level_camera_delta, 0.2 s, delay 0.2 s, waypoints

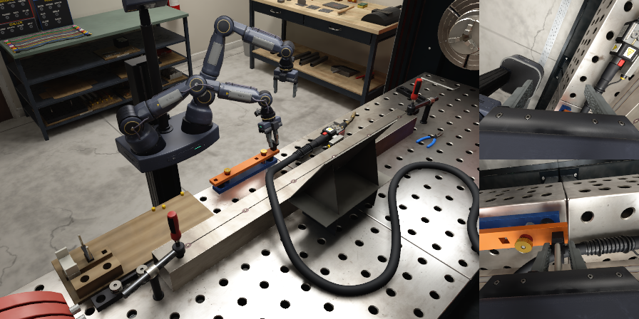R 139 1036 1544, 20 95 -23, 77 0 64, 30. L 208 888 1782, 0 100 0, 87 0 -50, 92. Base. Camera 1988, -1 59 81, 100 2 0

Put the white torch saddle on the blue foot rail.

R500488499499501500500 L500500500500500500500 B500500500
